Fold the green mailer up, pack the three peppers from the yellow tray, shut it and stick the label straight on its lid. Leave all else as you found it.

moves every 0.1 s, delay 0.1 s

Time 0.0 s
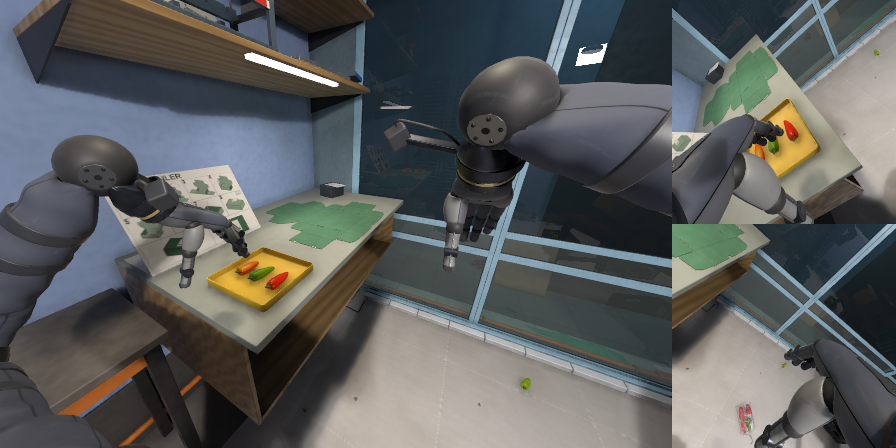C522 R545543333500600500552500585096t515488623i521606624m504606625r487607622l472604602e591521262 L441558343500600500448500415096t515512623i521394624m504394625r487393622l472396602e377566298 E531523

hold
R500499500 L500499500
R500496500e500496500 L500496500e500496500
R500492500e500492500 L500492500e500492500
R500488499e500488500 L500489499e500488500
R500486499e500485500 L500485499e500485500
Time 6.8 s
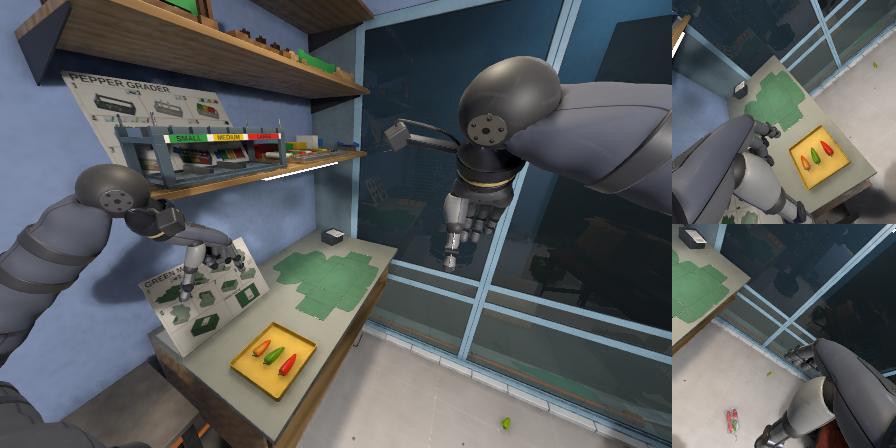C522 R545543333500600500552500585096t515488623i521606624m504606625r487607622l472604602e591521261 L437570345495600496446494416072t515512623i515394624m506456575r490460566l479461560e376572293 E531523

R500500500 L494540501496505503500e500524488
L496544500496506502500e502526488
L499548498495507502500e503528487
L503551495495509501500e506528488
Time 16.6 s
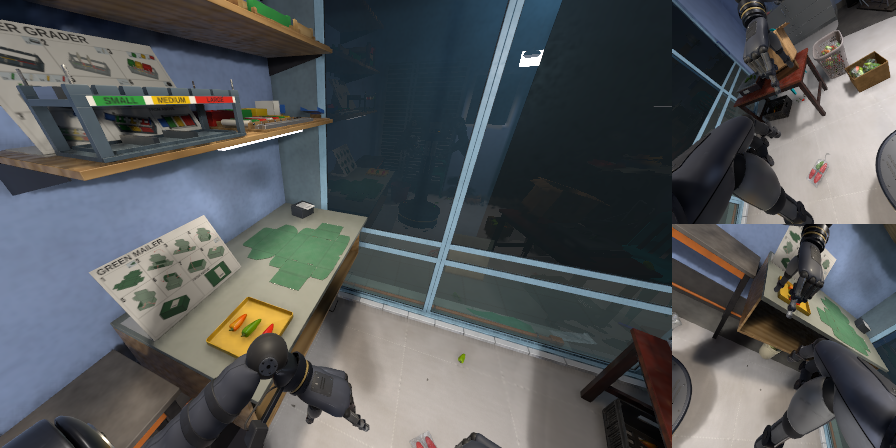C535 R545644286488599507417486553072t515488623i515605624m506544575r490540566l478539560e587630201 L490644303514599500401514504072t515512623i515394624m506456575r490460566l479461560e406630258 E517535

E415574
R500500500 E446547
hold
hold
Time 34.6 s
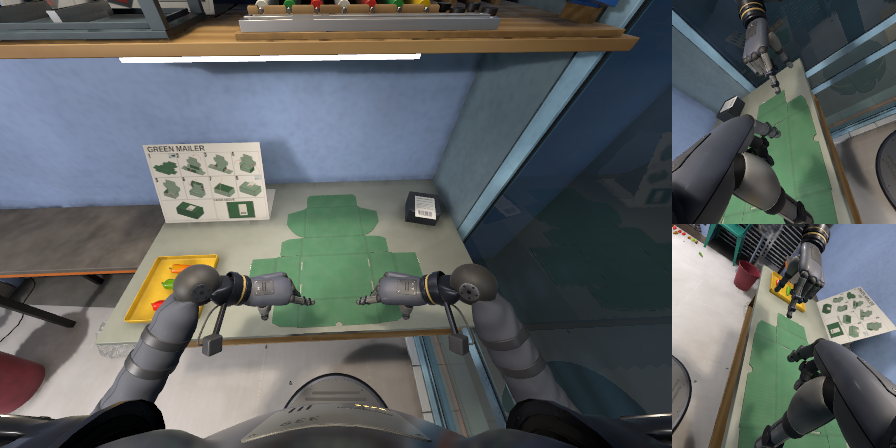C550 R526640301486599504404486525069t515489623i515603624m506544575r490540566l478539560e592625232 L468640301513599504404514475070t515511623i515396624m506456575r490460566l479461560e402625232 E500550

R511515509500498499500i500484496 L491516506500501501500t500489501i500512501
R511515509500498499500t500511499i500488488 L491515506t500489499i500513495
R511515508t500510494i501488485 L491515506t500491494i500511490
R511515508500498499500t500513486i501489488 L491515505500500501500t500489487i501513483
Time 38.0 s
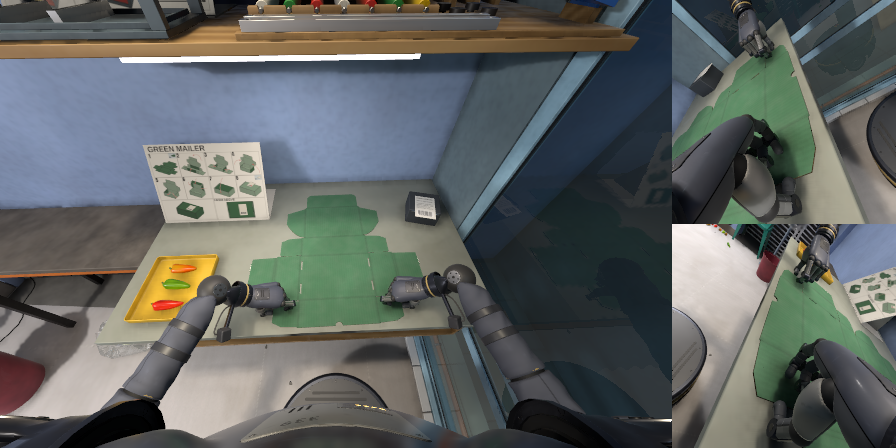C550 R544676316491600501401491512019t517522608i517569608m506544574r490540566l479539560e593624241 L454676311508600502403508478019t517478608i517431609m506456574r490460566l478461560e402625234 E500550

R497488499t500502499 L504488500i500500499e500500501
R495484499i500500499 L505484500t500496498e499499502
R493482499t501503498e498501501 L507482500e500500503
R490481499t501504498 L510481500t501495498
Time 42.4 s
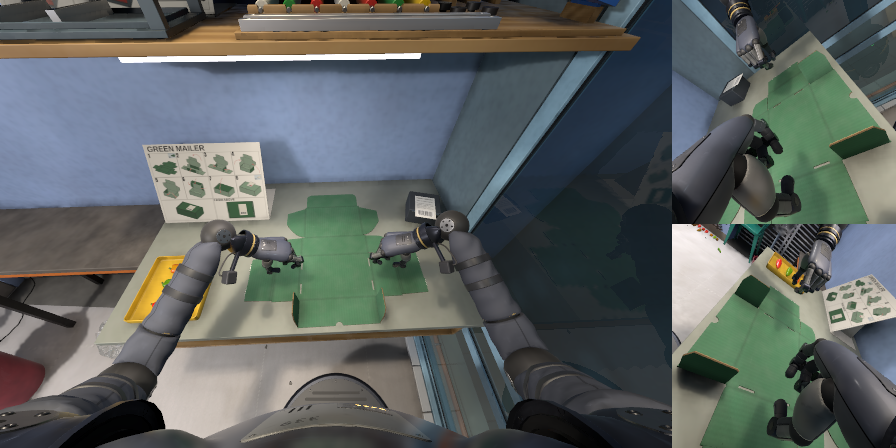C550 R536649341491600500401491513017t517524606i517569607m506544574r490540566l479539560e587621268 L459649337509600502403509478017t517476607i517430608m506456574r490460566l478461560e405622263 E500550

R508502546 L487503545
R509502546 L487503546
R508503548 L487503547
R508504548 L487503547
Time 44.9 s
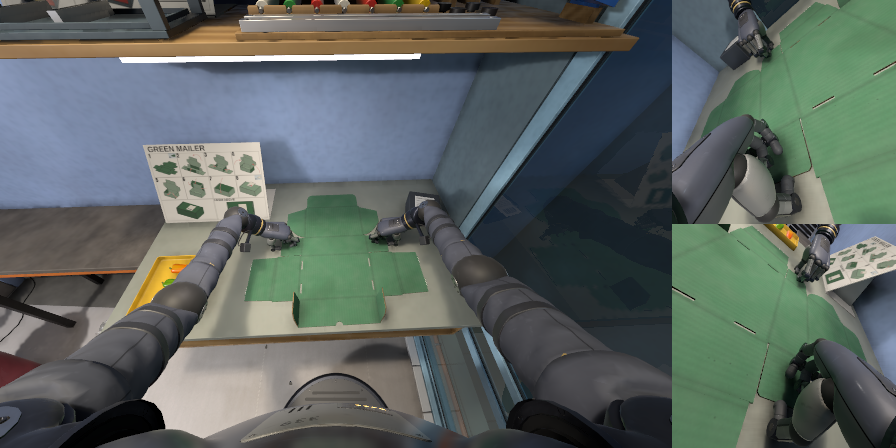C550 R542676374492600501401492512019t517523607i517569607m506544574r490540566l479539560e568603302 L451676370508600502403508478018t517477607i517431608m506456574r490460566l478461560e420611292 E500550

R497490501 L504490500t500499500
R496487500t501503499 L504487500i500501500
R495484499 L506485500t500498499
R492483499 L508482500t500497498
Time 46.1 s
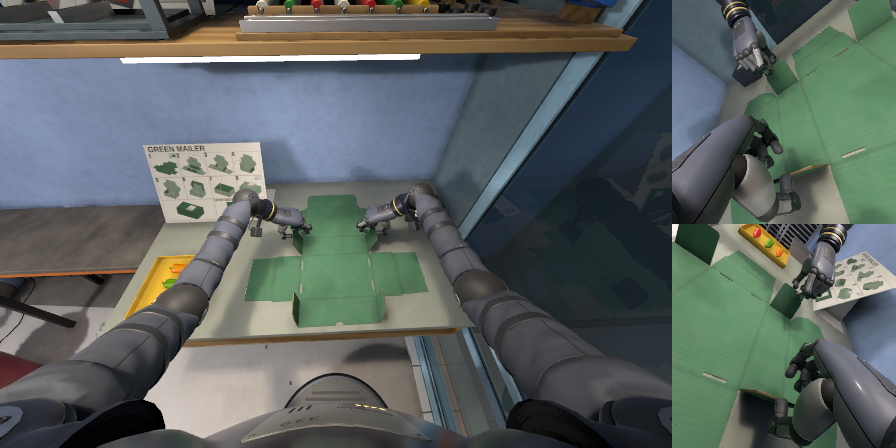C550 R526658374492600502401492512014t517527604i517569607m506544574r490540566l479539560e568608297 L466658371508600502403508478014t517473604i517431608m506456574r490460566l478461560e422612292 E500550

R476502500500506503500t500500502 L525502502500494498500
R477505501500511504500 L522505502501489496500t500501502
R482509501501514505500t500498502 L518509502502486494500t500502502e503512486
R486514501502514507500t499496502 L514514502502485493500t500504503e499511485
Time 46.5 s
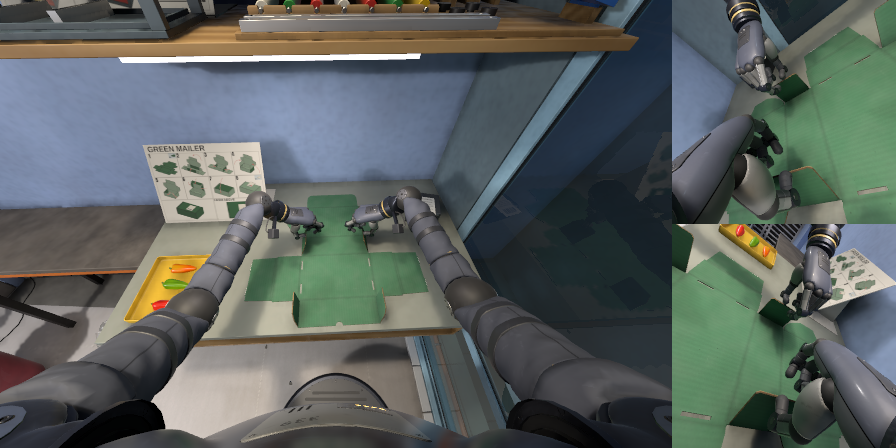C550 R517659374487599504404487525013t517528605i517569607m506544574r490540566l479539560e564613293 L476660372513599505407514465013t517471605i517431608m506456574r490460566l478461560e426616289 E500550

R490518501502514507500t499496502 L509517501502486494500t500505503e499512484
R492517501502514507500t500497501 L508517501503486494500e499512483
R493516500503512506500t500498501 L508516501504488494500t500502501e498509486
R493515500503510505500 L507515500503490496500e501507489
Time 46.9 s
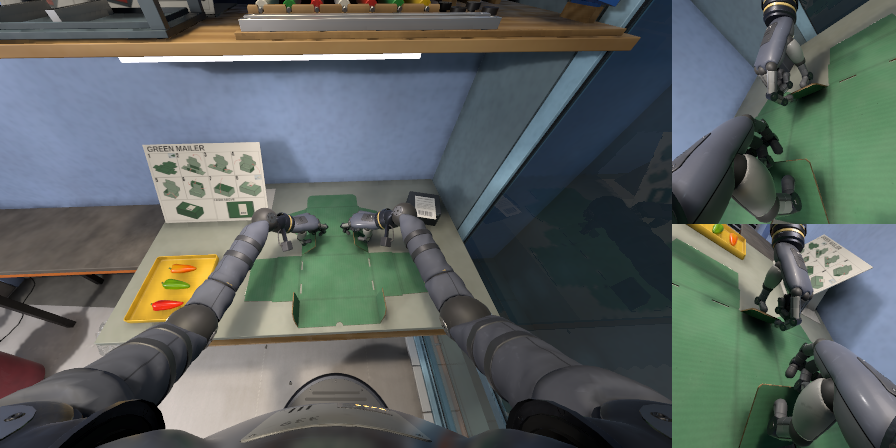C550 R513666374480597509412478541017t517524607i517569607m506544574r490540566l479539560e562618287 L479666373519598511416522450017t517476607i517431608m506456574r490460566l478461560e425619283 E500550

R492516500502506502500 L507516500502494498500
R494515500 L507515500
R497510500500500500500 L504510501
Lt499500500
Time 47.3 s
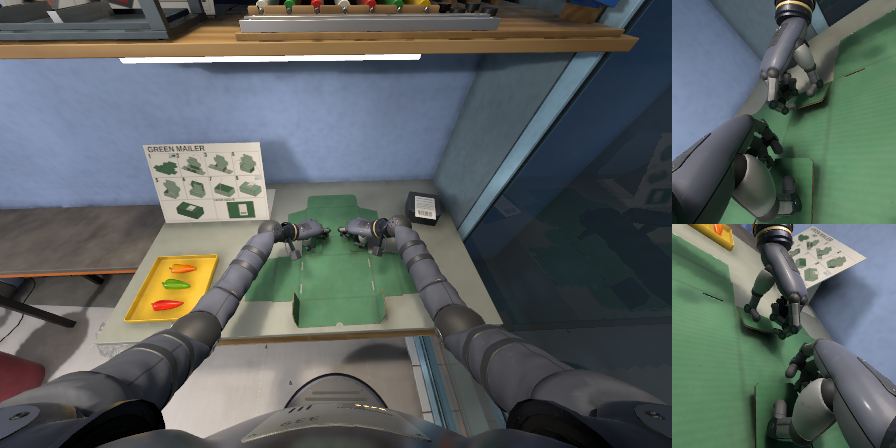C550 R510672374478597513416474547018t517524607i517569607m506544574r490540566l479539560e559621283 L482673373521597515421526445018t517477607i517431608m506456574r490460566l478461560e427621280 E500550

Rt500500499 Lt499500499
hold
hold
R500498500500499500500 L499498500499501500500t500499500
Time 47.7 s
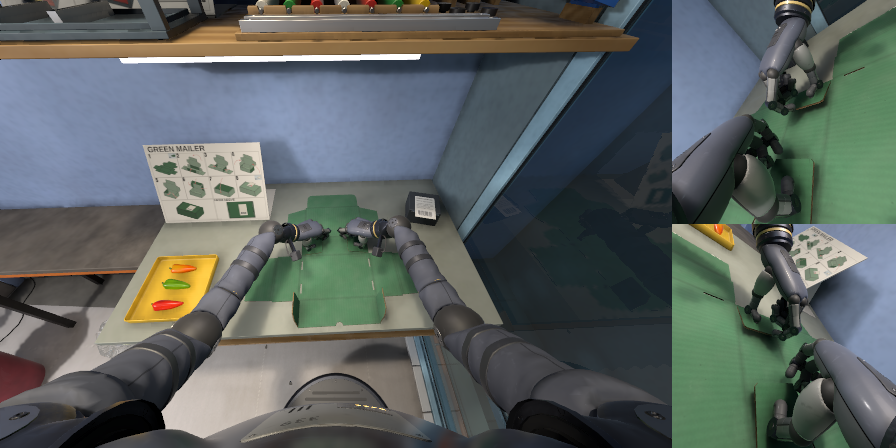C550 R510672374478597513416474547018t517524606i517569607m506544574r490540566l479539560e559621284 L482673373521597515421526445018t516476606i517431608m506456574r490460566l478461560e427621281 E500550

R504486500499494498500 L495486499498506502500
R508472500498489495500 L492472499497511504500
R508462500497487493500 L493461499497514506500
R507459498497486493500 L493459498497514506500
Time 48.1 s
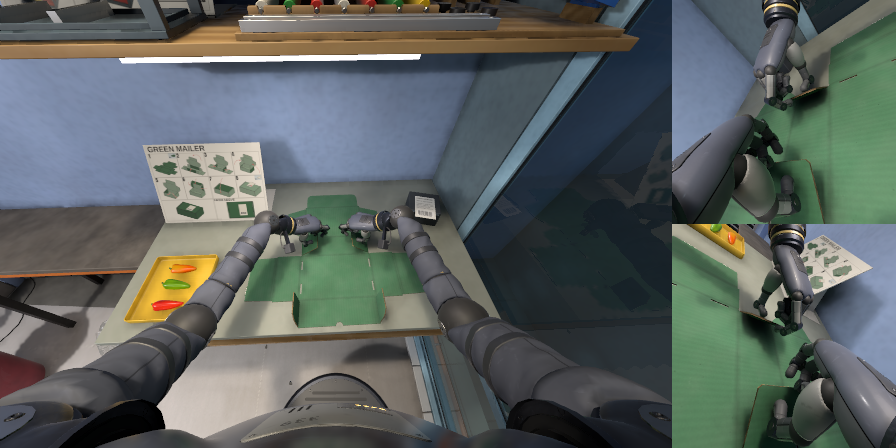C550 R513662374482598508409481536018t517524606i517569607m506544574r490540566l479539560e563617288 L480662372517598509413519456017t516476607i517431608m506456574r490460566l478461560e423617285 E500550

R518466493498487494500t500501500 L482466491497513506500
R533476486498488495500 L470477483498512505500
R540482483498488496500 L462482479498512504500
R537484484499489496500 L464484480498511504500
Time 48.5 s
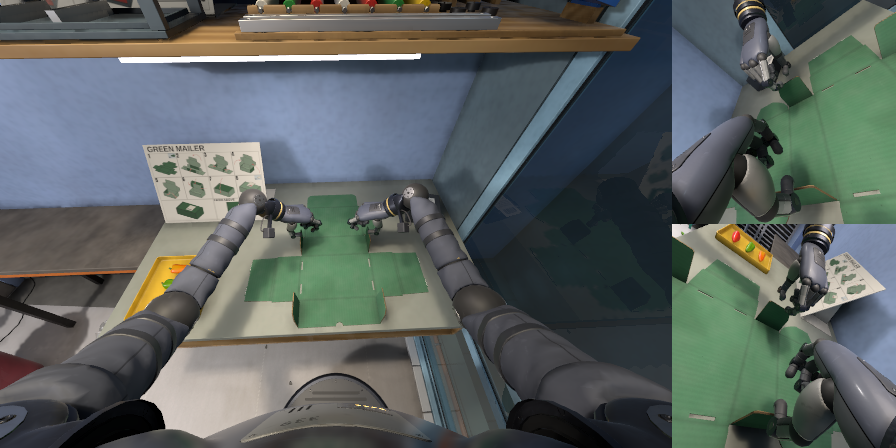C550 R523651369489599503403488521017t517524606i517569607m506544574r490540566l479539560e569613291 L471652367511599504405512470017t516476607i517431608m506456574r490460566l478461560e417613287 E500550

R523490490499493498500 L478490488499507503500
R509497497 L492497496
hold
hold
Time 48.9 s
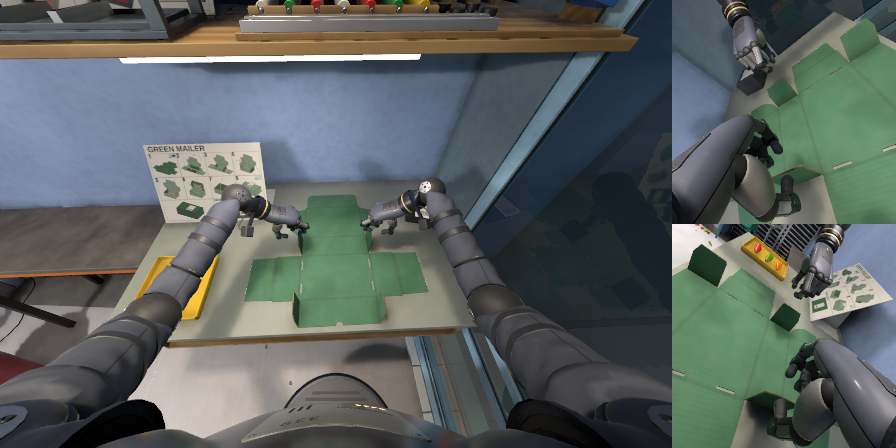C550 R531648366491600501401491512017t517525606i517569607m506544574r490540566l479539560e576612290 L462648363508600502403508478017t516476607i517431608m506456574r490460566l478461560e409611286 E500550

R516503486500497499500 L485502485499503500500
R532505472500494499500 L470504469500506500500
R540505465500492500500 L463505462500508500500
R540504466500492501500 L464505462500508499500
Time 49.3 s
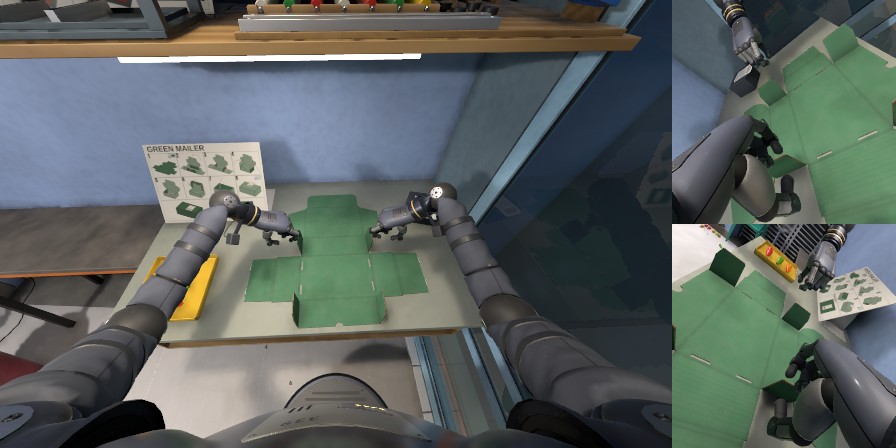C550 R542649357492600501400491505017t517525606i517569607m506544574r490540566l479539560e584614283 L452649353508600502401508485017t516476607i517431608m506456574r490460566l478461560e401612278 E500550

R540506468500492500500 L464506464500508500500
R539509471499493500500 L465509467499508500500
R534517482499496500500 L468517479
R530526494 L471526491
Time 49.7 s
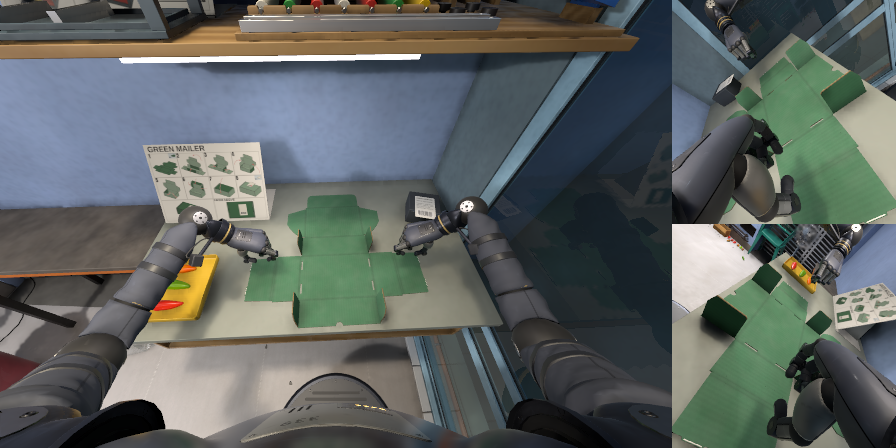C550 R558654345491600500400491496017t517525606i517569607m506544574r490540566l479539560e594615273 L437654340509600501401509495017t516476607i517431608m506456574r490460566l478461560e390611266 E500550

R527532501 L472532498
R526534503 L474533500
R519536502 L481536500
R510536500 L490537500
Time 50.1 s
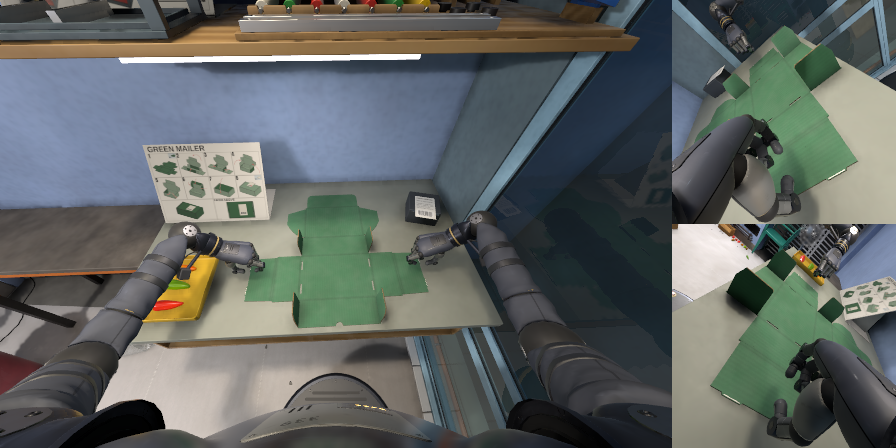C550 R569668345491600499401491496017t517525606i517569607m506544574r490540566l479539560e594614273 L427668339509600500401509495017t516476607i517431608m506456574r490460566l478461560e391612264 E500550

R504529500 L496529499
R501518500 L499518500
R500508500 L500509500
hold
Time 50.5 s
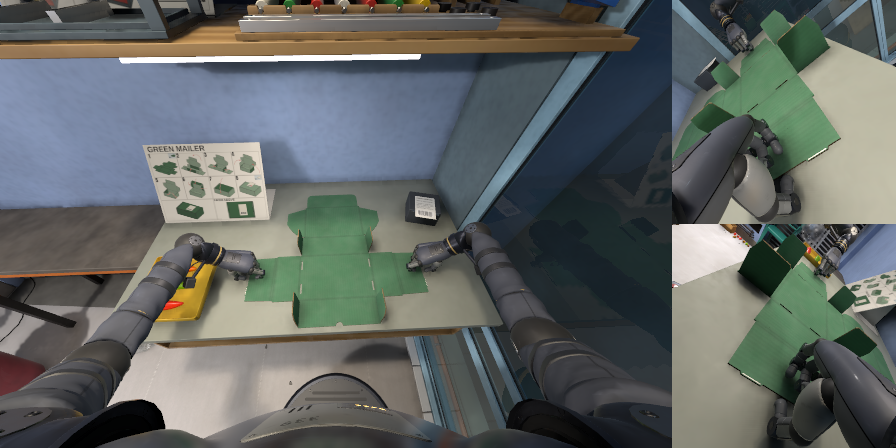C550 R570677346491600500400491496017t517525606i517569607m506544574r490540566l479539560e592615275 L426677339509600500401509495017t517476606i517431608m506456574r490460566l478461560e394614265 E500550

R500501500
Lt501500500i500499500
hold
R499501500
R497501500t501499501 L504502500
R494501500i500501501 L507501500
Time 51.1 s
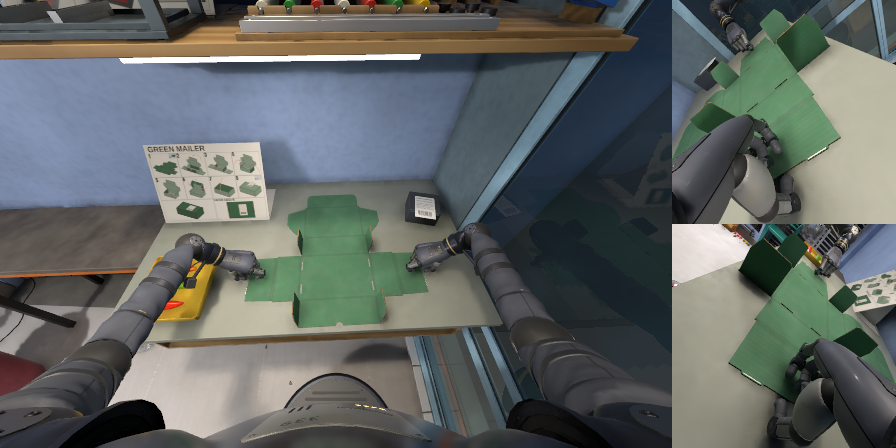C550 R569677346491600500400491496017t517524606i517569607m506544574r490540566l479539560e592615275 L426677339509600501401509495017t517475606i517431607m506456574r490460566l478461560e394614266 E500550

R492501500 L508501500
R493501499 L507501500t500501501
R495498499t499500500 L505498499
R497495500 L504495499
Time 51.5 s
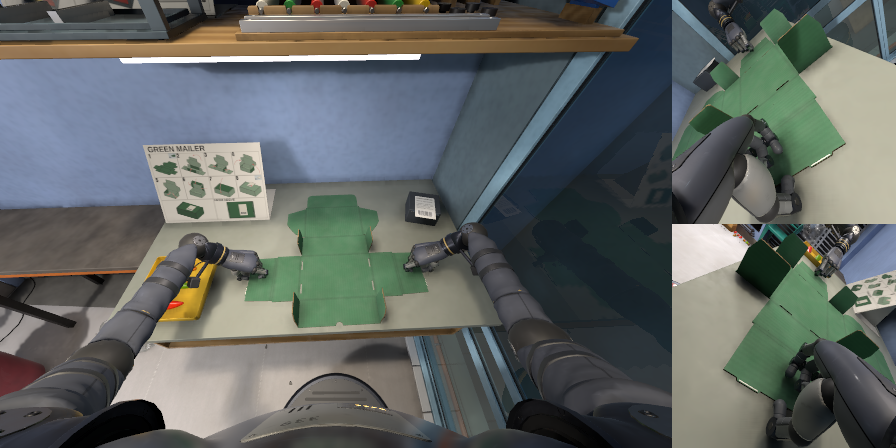C550 R567677345492600500400492496019t517523607i517570608m506544574r490540566l479539560e591615274 L428677339508600500400508495019t517477607i517430608m506456574r490460566l478461560e394615266 E500550

R497492500 L503493500
R497490500 L503490500
R496487500 L504487500t500498498
R495484500t500502499 L506484500t500497498
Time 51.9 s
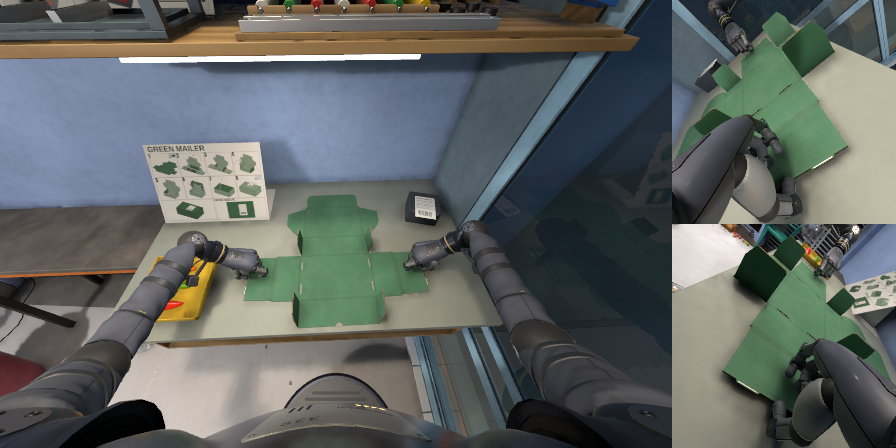C550 R567673345492600500400492496019t517522608i517570608m506544574r490540566l479539560e592615274 L429673339508600500400508495020t517478608i517430608m506456574r490460566l478461560e393614265 E500550

R492482500t500503498 L509482500
R489481499 L512480500t499496498
R484480499t499505498 L516480500t499495497
R480481499t499505498 L520480501t499494497
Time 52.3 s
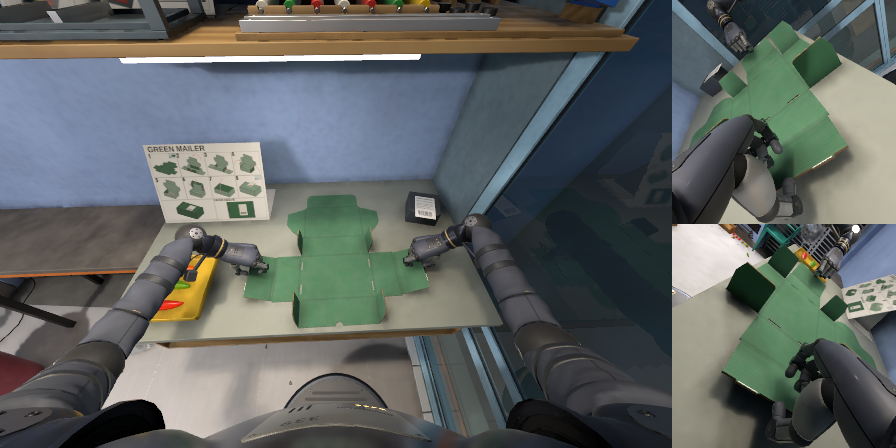C550 R563665345492600500400492496020t517522607i517570608m506544574r490540566l479539560e594615273 L432665339508600501400508495020t517478607i517430608m506456574r490460566l478461560e392613265 E500550

R476483499 L525482501
R473487499t500506498 L528486501
R471492499 L530491501t499495500
R469496499t500505499 L531496502
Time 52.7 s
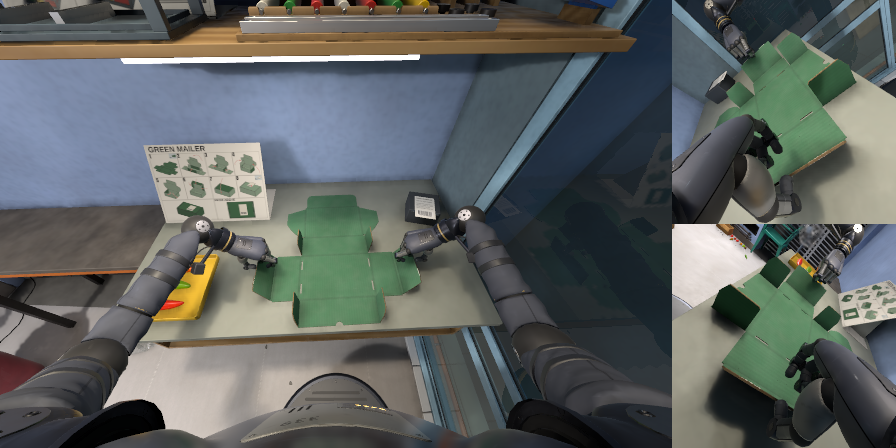C550 R554658345492600500400492496017t517525604i517570608m506544574r490540566l479539560e591616273 L442658340508600501400508495017t516475604i517430608m506456574r490460566l478461560e393613267 E500550

R468500499 L532500502
R469504499 L532504502t500499502
R470508499t500499502 L530509502t500501503
R472512499t500498503 L528513502t500503503
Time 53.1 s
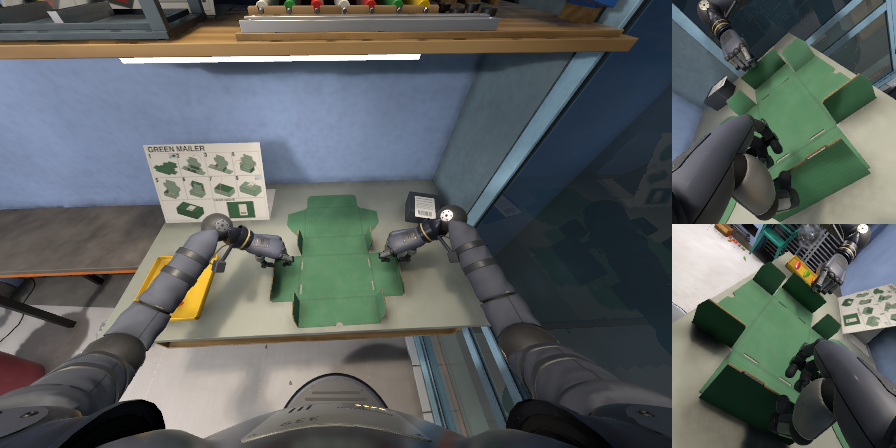C550 R541659344491600500400491496013t517529603i517570608m506544574r490540566l479539560e586619274 L455659341509600500400509495012t517470604i517430608m506456574r490460566l478461560e399616270 E500550

R474518499t500496504 L525518501t500504503
R477522499t500496504 L523522501t500505503
R481526500t500495503 L519526501t500505503
R485526500t500497502 L515525501t500504502
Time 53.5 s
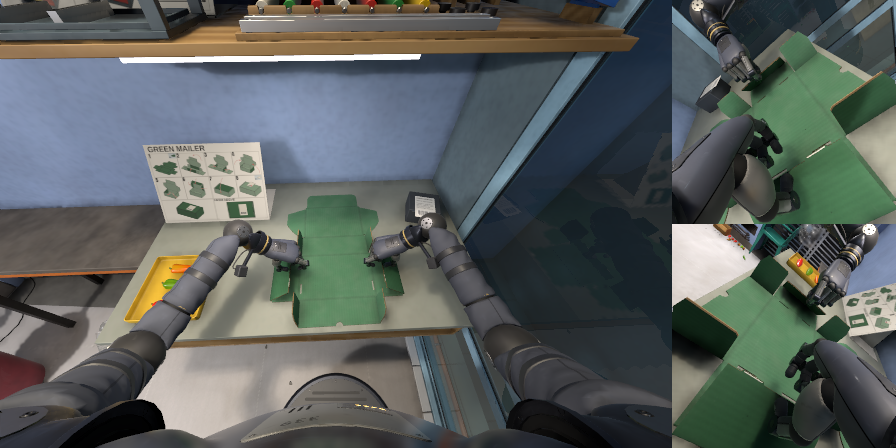C550 R531667344491600500400491496017t517525607i517570608m506544574r490540566l479539560e580621274 L465667341509600500400509495017t517475607i517430608m506456574r490460566l478461560e406619271 E500550

R492517499 L508516500t500503501
L503506500
Rt500499500
hold
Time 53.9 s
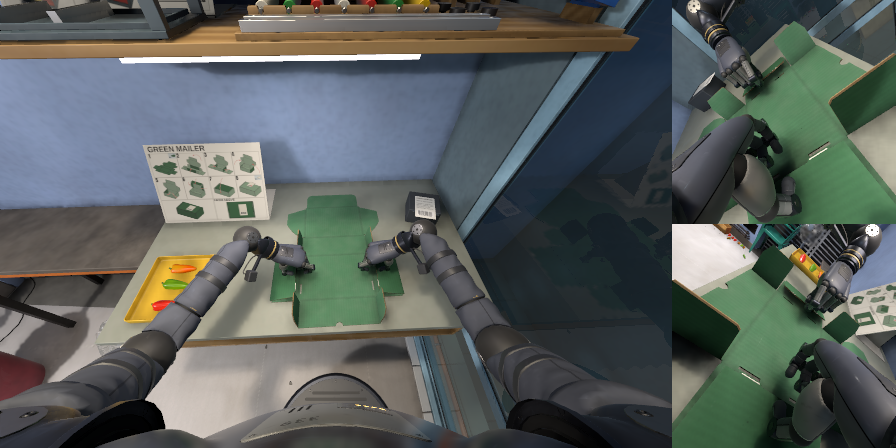C550 R529671344491600500400491496019t517523608i517570608m506544574r490540566l479539560e578622274 L467671341509600500401509495019t517477608i517430608m506456574r490460566l478461560e408620271 E500550

Rt501500499 Lt500500499
R500498500 L500498500
R501486500t501501499 L499485500t501499499
R503472500 L497472500
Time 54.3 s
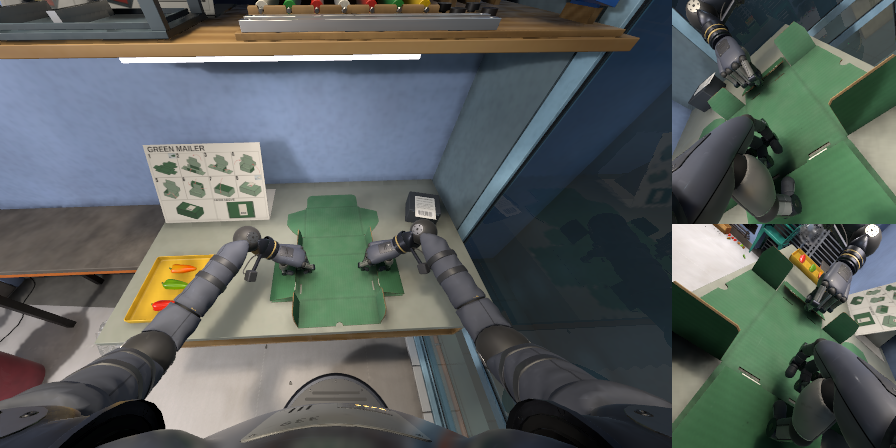C550 R529669343491600500400491496019t517523607i517570608m506544574r490540566l479539560e579622273 L467669341509600500401509495019t517477607i517430608m506456574r490460566l478461560e408620271 E500550

R508468501t500501499 L492469499t500498500
R513472501 L486472499
R517475501t500501500 L484474500
R519475501 L481475500
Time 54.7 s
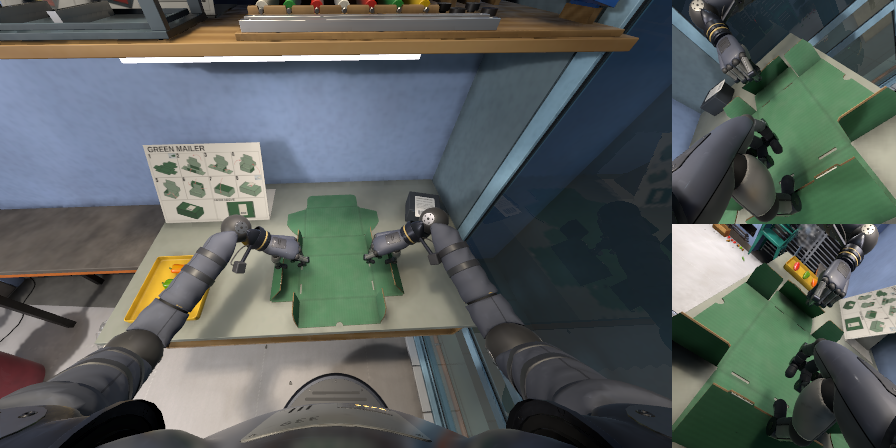C550 R534657344491600500400491496018t517524606i517570608m506544574r490540566l479539560e584620274 L462657341509600501401509495017t517476607i517430608m506456574r490460566l478461560e402617271 E500550

R529474502e514493502 L472475498
R535475501 L465475498
R525484501 L475484498
L491494499
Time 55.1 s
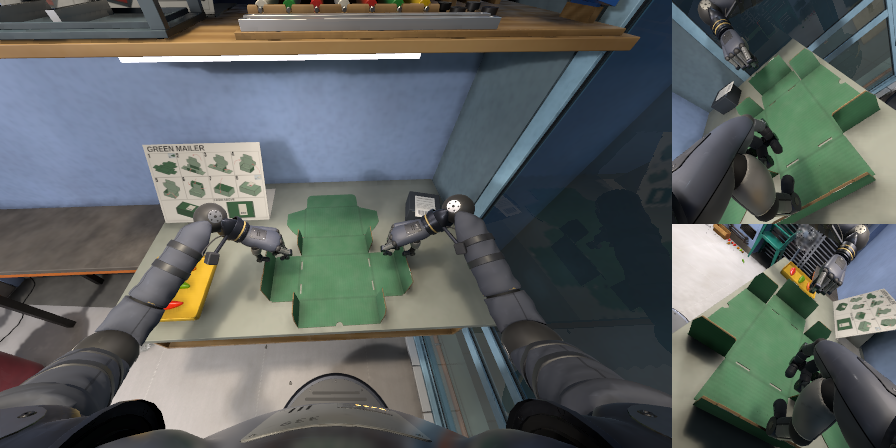C550 R545647344491600500400491496017t517524606i517570608m506544574r490540566l479539560e589617274 L450647340509600501401509495017t517475607i517430608m506456574r490460566l478461560e396613270 E500550

hold
L500501501
hold
hold
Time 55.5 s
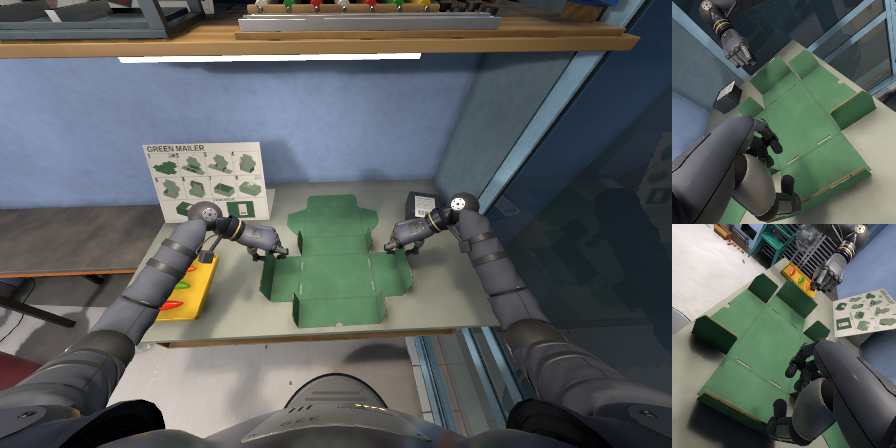C550 R546647344491600500400491496017t517524606i517570608m506544574r490540566l479539560e590616275 L449647340509600500401509495017t517475607i517430608m506456574r490460566l478461560e394612270 E500550

R514508501500499501500 L487508500500500499500
R526518503500499502500 L475518500500500498500
R521527502 L479528500
R509532501 L490532500
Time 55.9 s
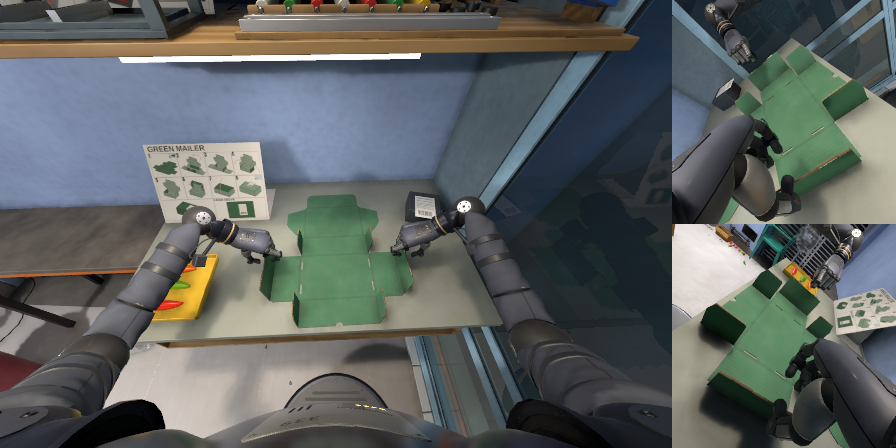C550 R553654345489599500401489495017t517524606i517570608m506544574r490540566l479539560e592616274 L443654340511599500401511495017t517475607i517430608m506456574r490460566l478461560e393612267 E500550

R501528500500500500500 L498527499
R499518500 L501517500
R499508499 L501508500
hold
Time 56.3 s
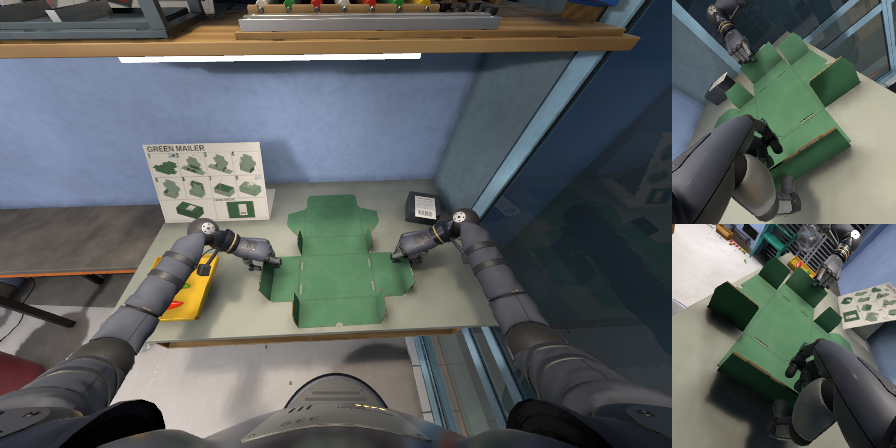C550 R553662345489599499401489495017t517524606i517570608m506544574r490540566l479539560e590617273 L442662340511599500401511495017t517475607i517430608m506456574r490460566l478461560e395614266 E500550

R500500500
hold
Rt500504500i500495500 Lt500497500i500504500
Lt500496500i500505500
Rt500504500i501494500 Li501505500
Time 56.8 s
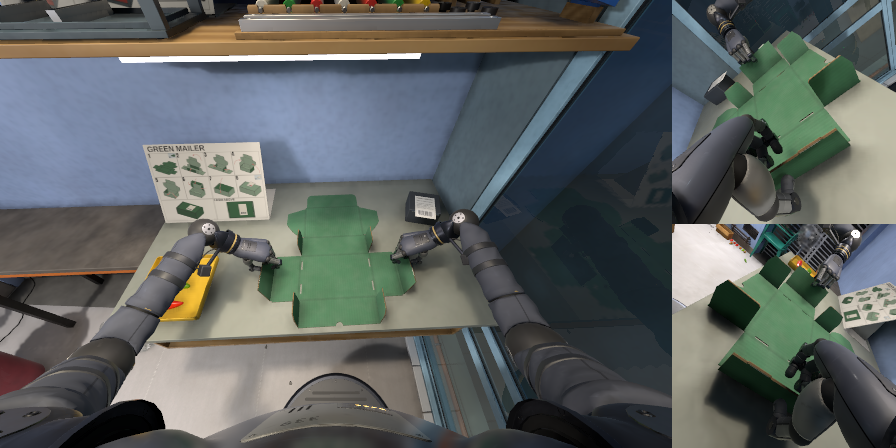C550 R553662345489599500401489495014t517526606i517568608m506544574r490540566l479539560e590617273 L442662340511599500401511495015t517474607i517432608m506456574r490460566l478461560e395614266 E500550

Ri501494500 Lt501497500i501505500
Rt500502500i501494500 Li501505500
Rt500502500i500494500 Lt500498500i500505500
Rt500503500i500494500 Lt500498500i500505500
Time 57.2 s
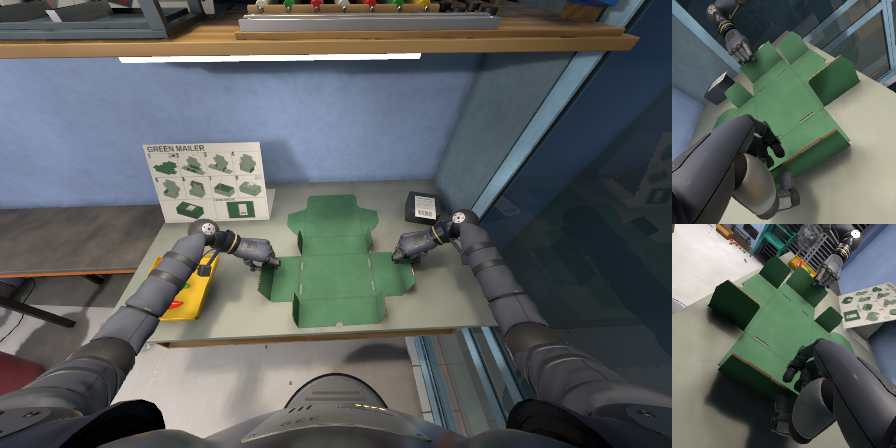C550 R553662345489599500401489495007t517530606i518561608m506544574r490540566l479539560e590617273 L442662340510599500401510495008t518470607i518438608m506456574r490460566l478461560e395614266 E500550

Rt500503500i501494500 Lt500497500i500505500
Rt500504500i501494499 Lt500496500i501505500
Rt500504500i501495499 Lt500496500i501505500
Rt500500499i500499499 Lt500501500i501505500
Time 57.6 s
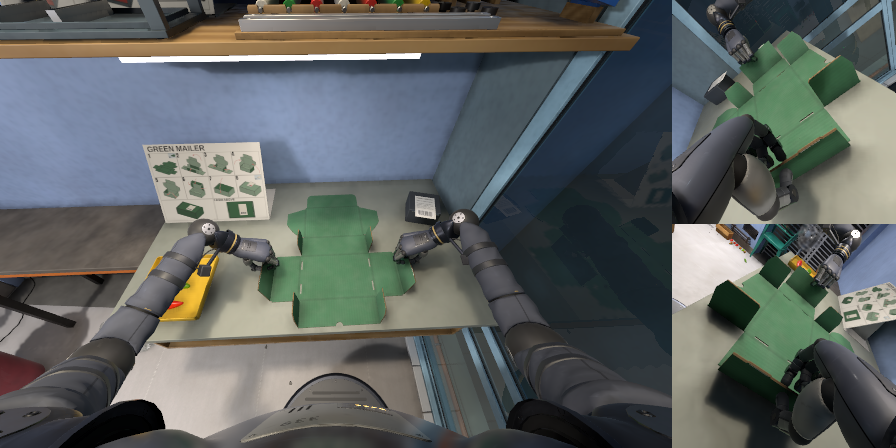C550 R553662345489599500401489495000t517533607i519553608m506544574r490540566l479539560e590617273 L442662340510599500401510495002t518467607i519444608m506456574r490460566l478461560e395614266 E500550

Rt500502498i500498498m500500499r500500499l500500499 Lt500500499i500501499
Rt501506496i501495496m500500497r500500497l501500497 Lt500497498i500502498m500500499r500500498l501499499
Rt501508496i501493496 Lt501491496i501506496m500500497r500500497l501500497
Rm500500497r500500497l501501497 Lt501490495i501508496r500500497l501500497
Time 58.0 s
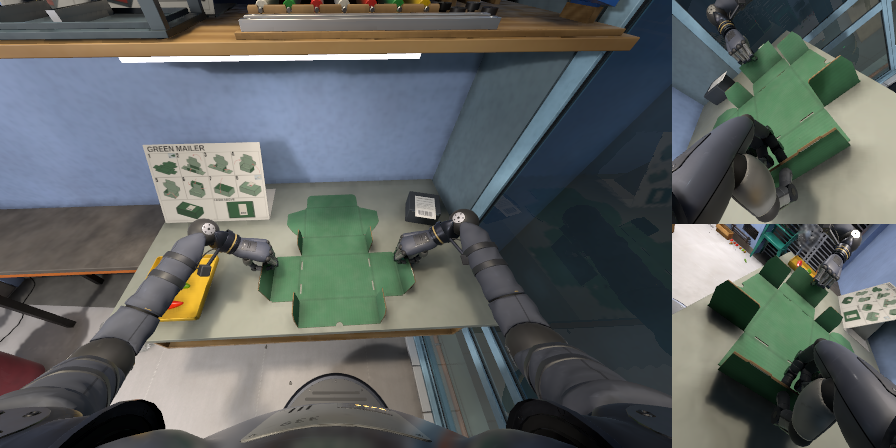C550 R553662345489599500401489495000t517535606i520551606m506544573r490540565l479539559e590617273 L442662340510599500401510495000t517467606i519447607m506456574r490460566l479461560e395614266 E500550

Rt501509496i501493497m500500497r500500497l501500497 Lm500500497r500500497l501500497
R499499500m500500497r500500497l500500498 L501500500t501491496i501506497m500500497r500500497
R496496500500500497500i501492496m500500497r500500497l500500498 L503497500500500502500m500500497r500500497l500500498
R492492499501500494500t501509495m500500497r500501497l500500498 L506494501500500504500m500500497r500500497l500500498
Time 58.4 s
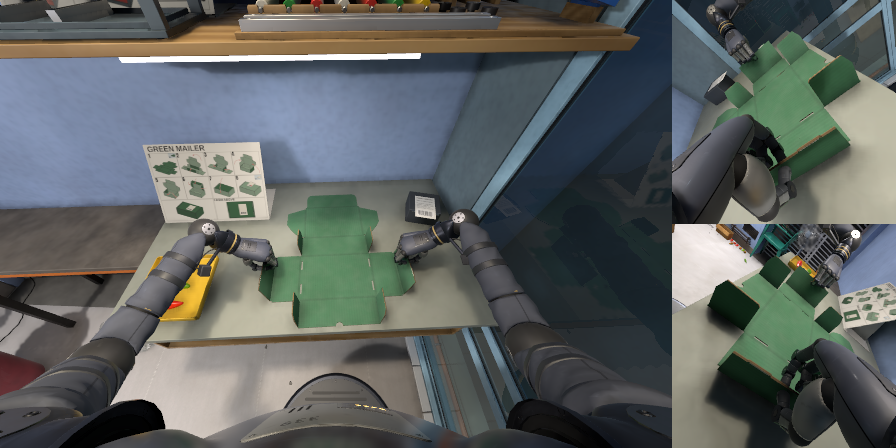C550 R553662345490599500401490495000t518536606i522550607m506544569r490540560l479539555e590617273 L442662340510599500401510495000t518464606i519449606m506455570r490460561l479461556e395614267 E500550

R486487499501500490500m500500497l500501498 L509491501500500507500i501507496m500500497l500500498
R480485499501500487500 L513489500500500509500t501490495i502508496m500500497r500499497l500499498
R474485499501500484500m500500497r500501498l500501498 L516488500500500511500
R471486498500500483500 L518488501499500511500i500509495m500500497l500499498
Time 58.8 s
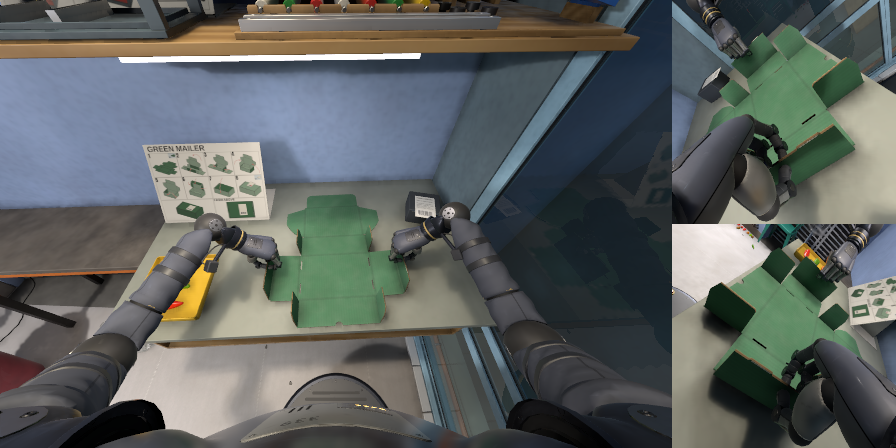C550 R547657345506600501400506495000t518536606i521550607m506544565r490541558l479540553e588616276 L446658340499600500400499495000t518464606i520449607m506455566r490459558l479460553e396613270 E500550

R469488498500500483500 L521489501499500512500
R469490499501500484500m500501499r499501499l500501499 L523490501499500512500i502509494m500500497r499499499l500499499
R468494498501500485500 L523492501499500512500
R467497498501500485500t501509496i501490493r499502499 L523493501500500511500
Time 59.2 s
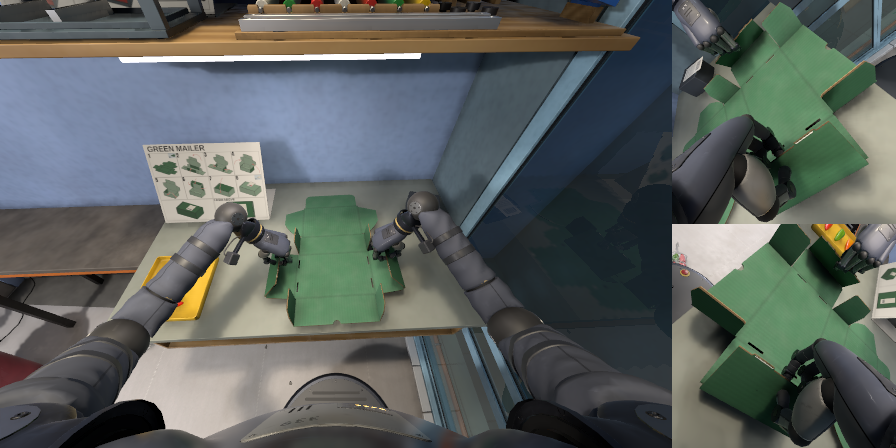C550 R535652345531595502405531496000t518535606i520551609m506545563r490542556l478541551e580615283 L454654341481598499402481495000t517465606i519448609m506455563r490459557l478459551e401612278 E500550

R467499498501499486500 L523494501500501510500i502510492r500498499
R468501498500499488500 L523496501499501510500
R470505498500500490500i503489490 L523498501499500510500
R474507498500500491500e479492514 L521499501499500509500
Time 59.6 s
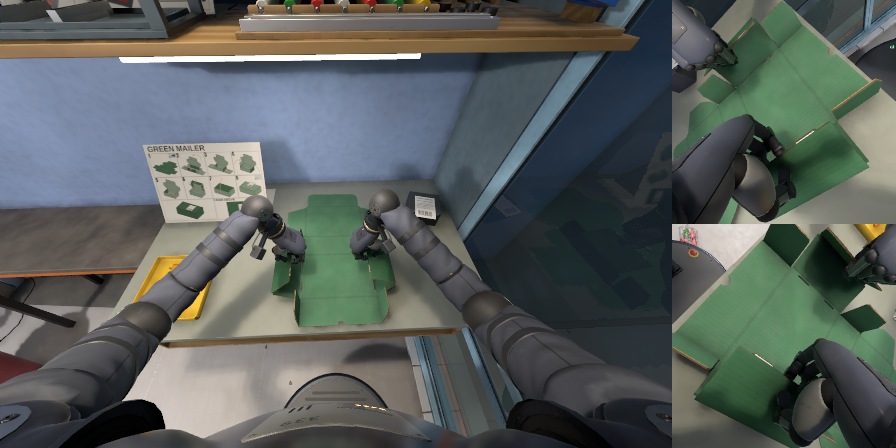C550 R523651344550587503413550496000t517535605i519553610m506545563r490543555l478542551e569614290 L463652341465594498406465495000t517464606i520449609m506455562r490457556l478459551e409612286 E500550

R484505499500500494500e489492511 L514500500499501506500
Rt502508498
hold
R502500500499499502500 L499500500500500498500t502490496i502511491
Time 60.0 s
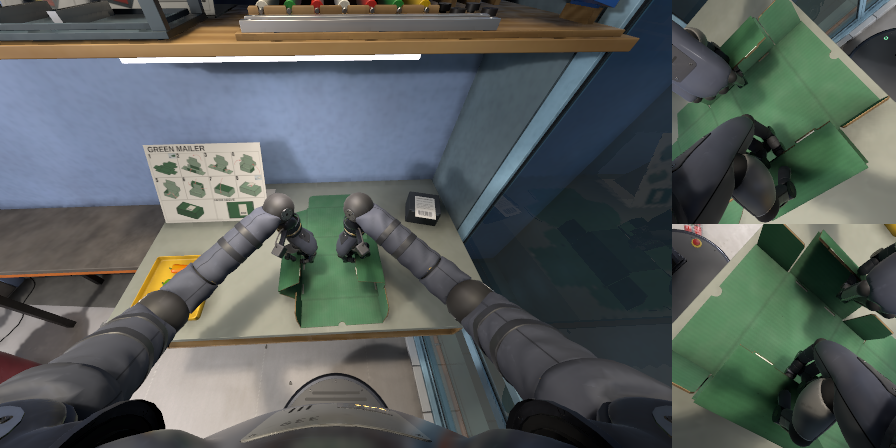C550 R517653344556583503418556497000t517536605i519554610m506545563r490543555l478542551e566612293 L467652341458591498409458496000t517464606i520448609m506455562r490457556l478459551e413611288 E500550

R510497500499499506500 L491499500500500493500
R518494501499500510500 L483498499500500489500
R524493501499500512500t502507499i503487489 L478499499500500487500
R526494501499500512500 L477501498500500487500
